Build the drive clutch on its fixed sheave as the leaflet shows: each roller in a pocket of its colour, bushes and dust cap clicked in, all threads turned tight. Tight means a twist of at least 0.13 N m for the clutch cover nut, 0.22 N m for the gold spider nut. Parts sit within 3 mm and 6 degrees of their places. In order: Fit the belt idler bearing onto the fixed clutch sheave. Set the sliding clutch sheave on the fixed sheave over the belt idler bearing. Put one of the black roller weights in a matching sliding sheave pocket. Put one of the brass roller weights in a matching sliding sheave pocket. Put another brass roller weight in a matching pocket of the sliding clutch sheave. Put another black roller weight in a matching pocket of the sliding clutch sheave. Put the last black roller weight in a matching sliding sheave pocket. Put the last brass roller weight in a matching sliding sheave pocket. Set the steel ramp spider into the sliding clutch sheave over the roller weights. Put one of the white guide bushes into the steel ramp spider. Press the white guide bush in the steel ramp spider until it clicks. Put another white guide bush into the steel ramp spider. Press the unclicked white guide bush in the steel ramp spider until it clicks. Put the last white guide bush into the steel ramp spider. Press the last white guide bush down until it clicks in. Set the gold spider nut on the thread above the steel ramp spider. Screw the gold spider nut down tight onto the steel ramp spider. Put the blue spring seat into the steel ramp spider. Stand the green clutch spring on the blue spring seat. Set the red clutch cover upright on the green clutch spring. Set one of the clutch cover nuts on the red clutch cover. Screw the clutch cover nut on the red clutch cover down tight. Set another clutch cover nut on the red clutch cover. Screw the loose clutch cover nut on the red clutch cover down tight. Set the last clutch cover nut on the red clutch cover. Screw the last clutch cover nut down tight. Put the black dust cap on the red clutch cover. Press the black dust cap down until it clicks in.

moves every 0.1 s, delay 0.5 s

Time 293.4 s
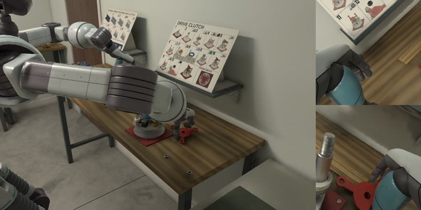C525 R534670533501598520566485573053t522508654i521608655m509554593e486566406 L459626602499600500407499463063t521484653i533400655m509400655e343577664

Rt500504500i500496500
Rt500504500i500496500
Ri500496500
Rt500504500i500496500
Rt500504500i500495500
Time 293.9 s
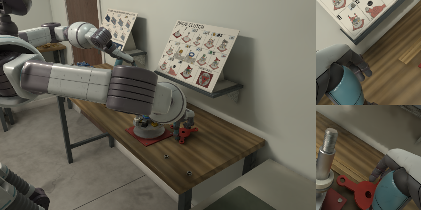C525 R534670533501598520566484573048t522511654i522604655m509554593e486566406 L459626602499600500407499463063t521484653i533400655m509400655e343577664

Rt499500500i500499500
Rt500506499i501494499m500500499
Rt500512499i501488499m500499496
Rt501517498i502484498
Rm500500496
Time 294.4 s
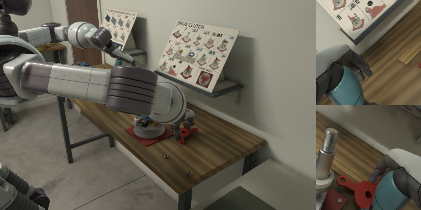C525 R534670533501598520566484573043t522514654i521600655m509554593e486566406 L459626602499600500407499463063t521484653i533400655m509400655e343577664

Rt502518498i502483498m500500496
Rt501518498m500500496
Rm500500496
Rm500500496
Lt500497500i500502500m500502500
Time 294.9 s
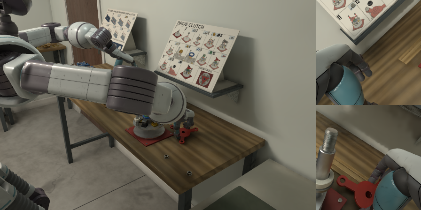C525 R534670533501598520566484573040t521516653i522598654m509554589e486566406 L459626602499600500407499463063t521484653i533400655m509400655e343577664

Rm500500496 L498500500496498498500t500493500i500505500m500506500
L495500500492496496500t500494500
L492501500488494493500t500495500i500506500m500505500
Rm500502498 L491501500486492492500t500498500i500502500
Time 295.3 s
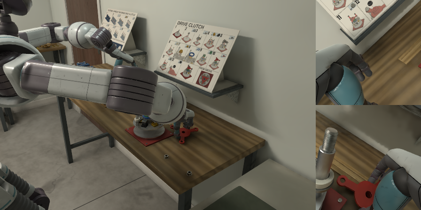C525 R534670533501598520566484573040t521516653i522598654m509554584e486566406 L459626602499600500407499463063t521484653i533400655m509400655e343577664

R500494499 L491501499485492491500t500495499i500503499m500503499
R500486498500500501500 L491501498484492490500t500499500m500501500
R498476498500500502500 L490502499484492490500i500501500e463514502
R496468500500501505500 L490502499485492490500e464514501
